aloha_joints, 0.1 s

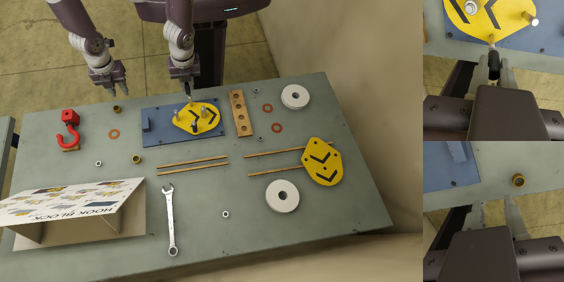R joints 35 18 52 109 3 2 -38, 266 -332 147, -1 1 -100, 0 -100 -1, 32. L joints -52 46 14 109 0 11 52, 281 -98 148, 0 -1 -100, 0 -100 1, 18. Torso joints 894. Base. Camera 788 -87 816, -39 6 -92, 15 99 0
[-0.915, 0.797, 0.240, 1.896, 0.000, 0.199, 0.915, 0.19, 0.605, 0.309, 0.909, 1.899, 0.061, 0.030, -0.671, 0.34, 0.894, 0.000, 0.000, 0.000]

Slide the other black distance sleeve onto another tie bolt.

[-0.911, 0.804, 0.243, 1.893, -0.001, 0.193, 0.912, 0.00, 0.606, 0.309, 0.909, 1.898, 0.062, 0.031, -0.672, 0.34, 0.894, 0.000, 0.000, 0.000]
